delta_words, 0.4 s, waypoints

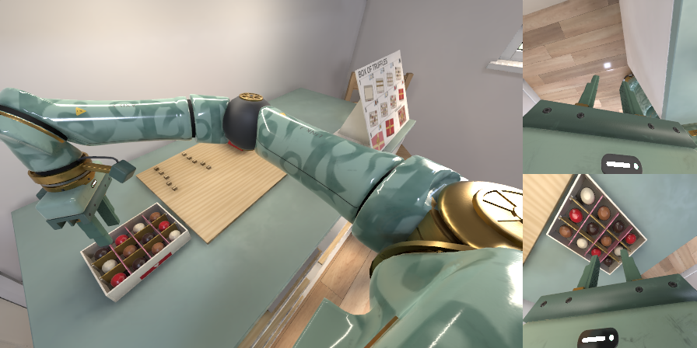R -292 335 218, 2 100 -9, 27 -9 -96, 38. L -518 351 -19, 0 100 0, 94 -1 34, 38. Base. Head -46 42. Camera 1239, 0 66 75, 100 0 0

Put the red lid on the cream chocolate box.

R left 12 up 25 away 53 tipnear 4 cw 28 L right 0 B500500500 E501500
